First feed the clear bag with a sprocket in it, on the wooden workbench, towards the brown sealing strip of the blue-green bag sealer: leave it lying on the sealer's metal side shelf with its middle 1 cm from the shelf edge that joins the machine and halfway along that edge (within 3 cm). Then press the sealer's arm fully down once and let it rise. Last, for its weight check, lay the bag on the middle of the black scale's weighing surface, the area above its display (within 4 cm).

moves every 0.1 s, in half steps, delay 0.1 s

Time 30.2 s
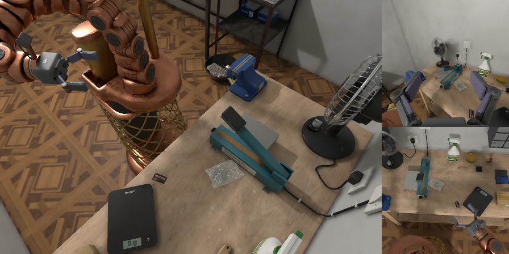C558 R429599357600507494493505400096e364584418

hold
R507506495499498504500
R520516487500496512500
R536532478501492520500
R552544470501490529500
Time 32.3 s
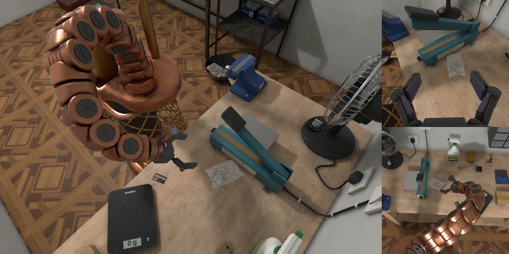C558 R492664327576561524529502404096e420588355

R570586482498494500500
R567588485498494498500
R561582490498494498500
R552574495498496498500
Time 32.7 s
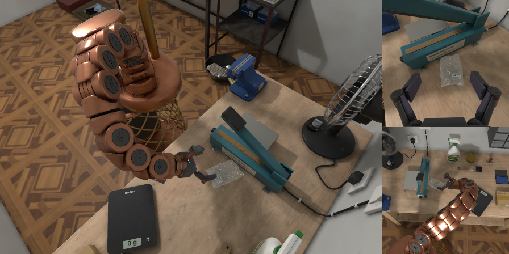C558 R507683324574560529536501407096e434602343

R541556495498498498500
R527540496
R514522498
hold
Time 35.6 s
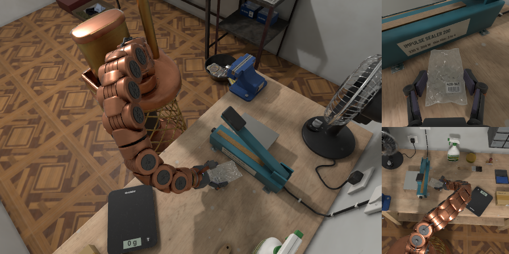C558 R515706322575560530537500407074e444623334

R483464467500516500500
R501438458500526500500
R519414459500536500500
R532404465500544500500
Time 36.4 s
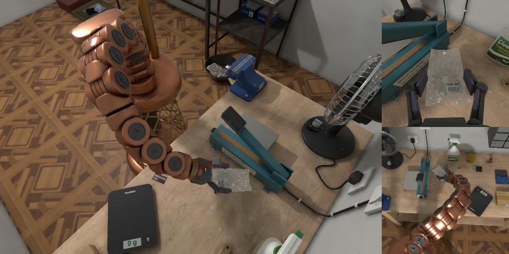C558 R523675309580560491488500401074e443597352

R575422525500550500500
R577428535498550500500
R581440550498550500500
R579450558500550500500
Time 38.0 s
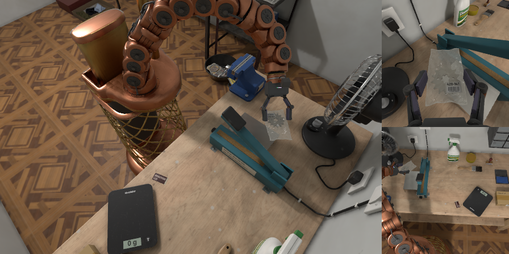C558 R569672365493560421400500508074e529600429

R456548511500562502500
R442534484500562500500
R433528464500556500500
R435526454500546502500
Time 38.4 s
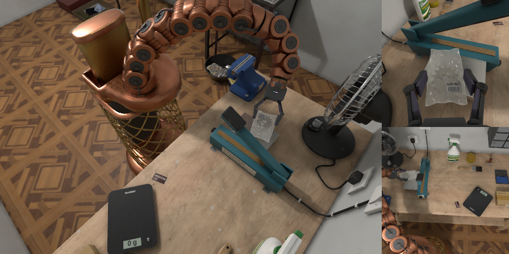C558 R559681365460560431414500551074e539612425

R446526458500534502500
R463526469498520500500
R479522482498510500500
R490518490
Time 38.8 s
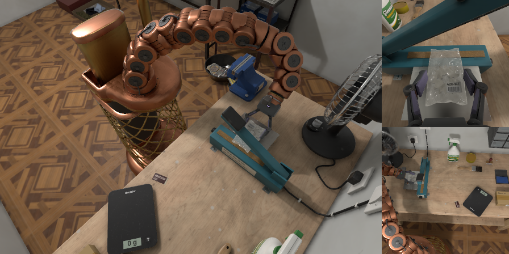C558 R549686358445560441427500568074e540618417

R497510495
hold
hold
R500500500500500500522
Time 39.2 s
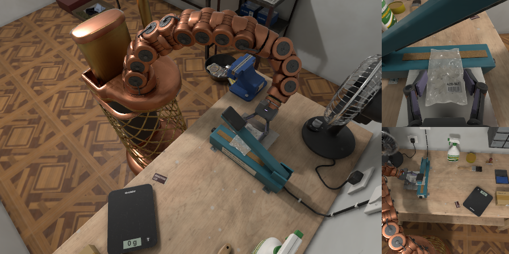C558 R548688357445560442428500569074e540619417

hold
hold
hold
hold
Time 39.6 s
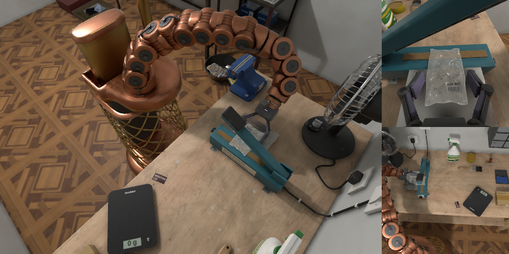C558 R548688357445560442428500569093e540619417

hold
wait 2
R500498500
R500488500
R502476502500498500500
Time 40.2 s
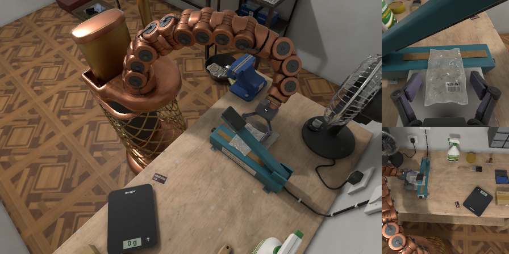C558 R548687357445560442428500569096e540618417

R497460508502494500500
R491446515502488498500
R489446516503484496500
R487460516502484498500
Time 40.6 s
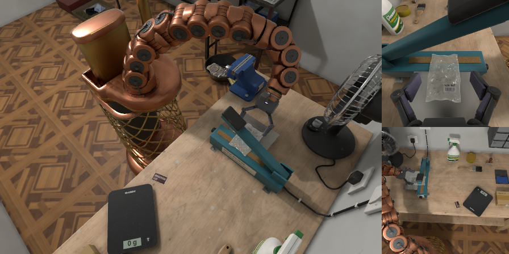C558 R547679359449561439423500564096e536611418

R494476509502488500500
R497492504
R500498500
hold
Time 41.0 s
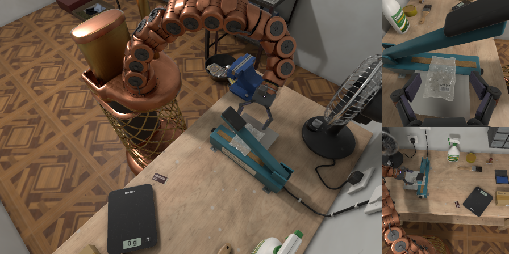C558 R546675361454561436419500558096e530603419

R500498500500500498460
R497486508500492498460
R489468516502482498460
R487446528504474499460
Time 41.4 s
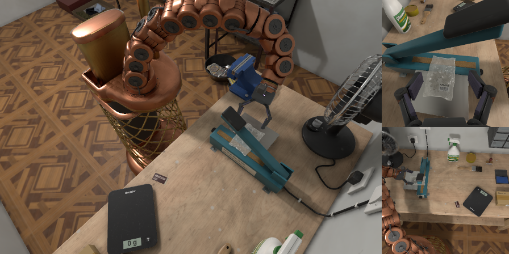C558 R545672362457562434416500555086e529601419

R492432533504468499460
R498416524502466498460e432422531
R497408504500470500460
R486418475500472502460
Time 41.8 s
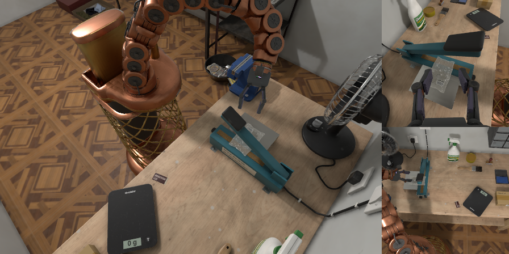C558 R544657367474563427406500534051e515585425

R474432451502474500460
R458456438502476500463
R441478439502478500500
R443510464502482500500
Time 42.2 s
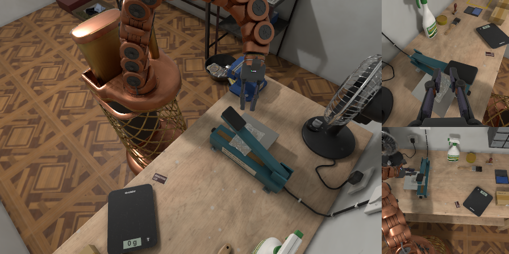C558 R537644357488564424401500515014e498574420

R450540496500490500500
R465560516
R470566521
R474576522e519528519
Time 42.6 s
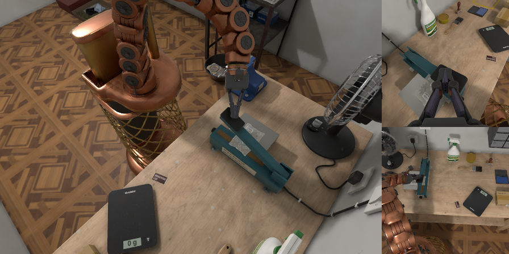C558 R528653356494563423400500508000e488573417

R476584520e529536523
R481580517504502501500e532538518
R486568512
R490552509
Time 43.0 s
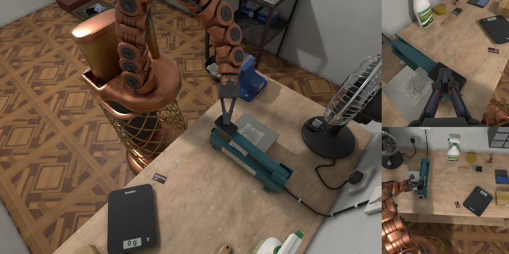C558 R523668360494563423400500508000e493580423

R493542505
R495532503
R497526504
R498518502
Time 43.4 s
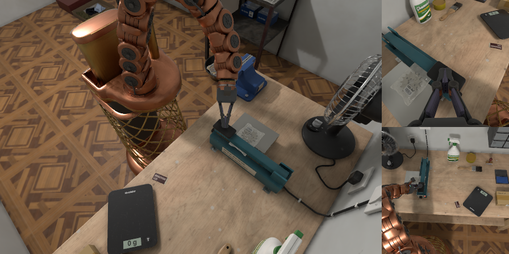C558 R523674361494563423400501508000e497584424

hold
hold
R500498500
R502478498
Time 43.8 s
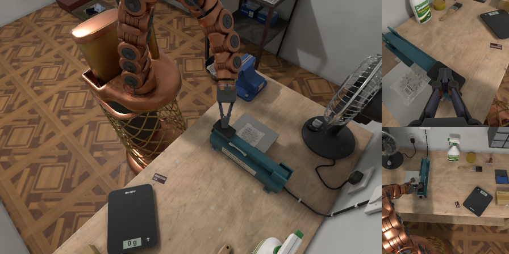C558 R523674361494563423400501508000e497584424

R507450493
R512432488
R519424483
R522426479
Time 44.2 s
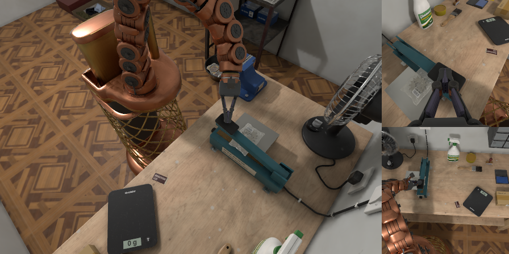C558 R525661359493564424400500509000e491578420

R524440480
R524448478
R522456479
R522460479
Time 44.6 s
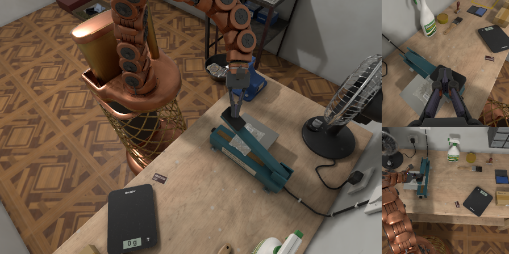C558 R529648354493565424400499509000e488572416

R515472486
hold
hold
hold
R528496501500510500540
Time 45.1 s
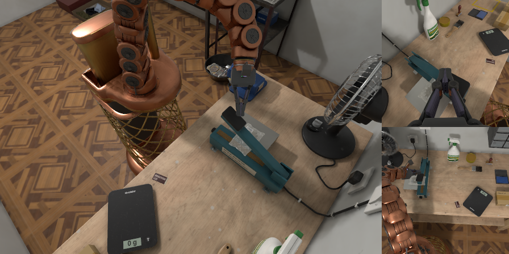C558 R531644352493565424400500509000e488571414

R556494505500520500540
R570502508500528500540
R566512507498530500540
R561526508498532500540
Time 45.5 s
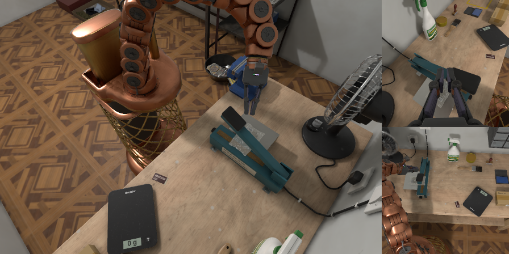C558 R541643353483565426402500522011e501575415

R553536509498532500540
R539548511496532501540
R528562513496534501540
R516576515498534500540
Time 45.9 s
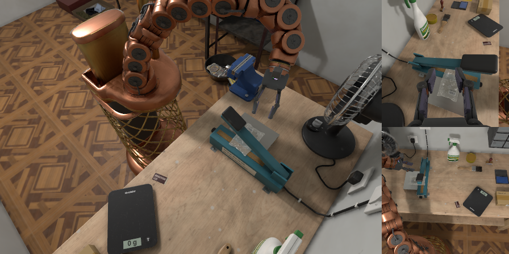C558 R552652355464564432412499547051e527593420

R501586516500534500540
R491584515500528500532
R484576509500520500500
R481560503500512498500
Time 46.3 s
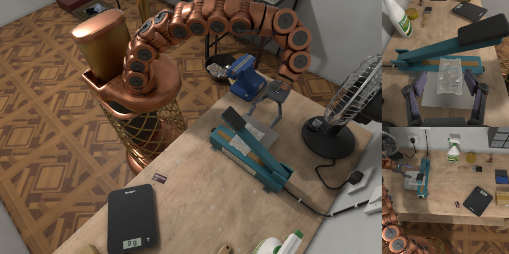C558 R553669358449564442425500566086e537609419

R488542498500506498500
R492522497
R498508498
hold
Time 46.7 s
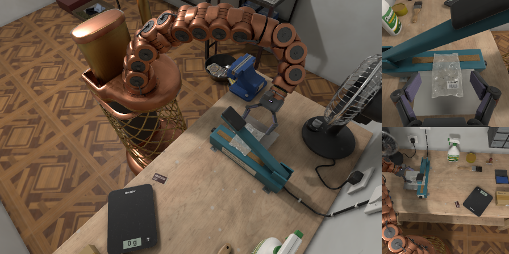C558 R550677358447564444428500569096e537612418

hold
R498502500
R494520497
R489538492
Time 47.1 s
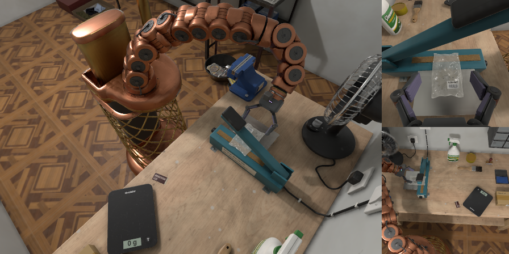C558 R550677358447564444428500569096e537611418

R489544492
R491540494
R494528497
R496518499
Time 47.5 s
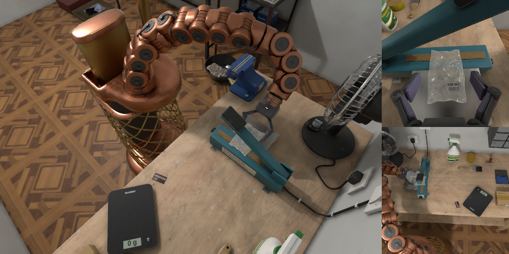C558 R548686357447564444428500569096e537616416

hold
hold
hold
hold
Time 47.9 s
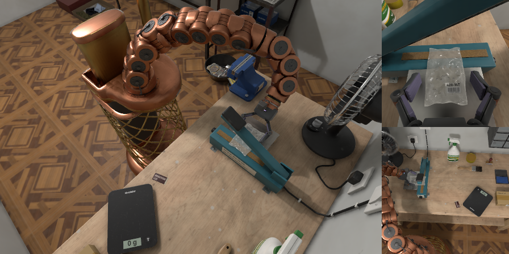C558 R548688357447564444427500569096e537617415

R500500498502500500475
hold
R500500500500500500500
hold
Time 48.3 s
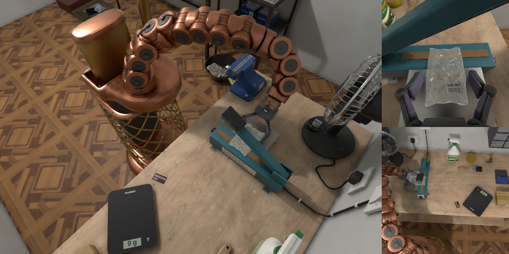C558 R548688356447565445428500569082e537617415

R500500500
hold
hold
hold
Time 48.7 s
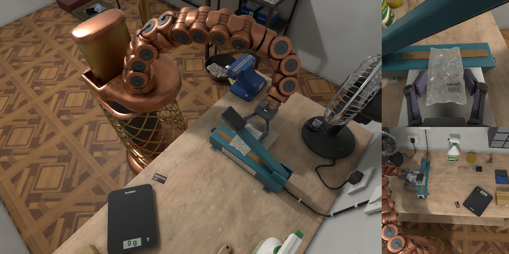C558 R548688357447565445428500569074e537617415

R490490510
R480478525500496500496
R463468540500494500500
R447466548500492500500
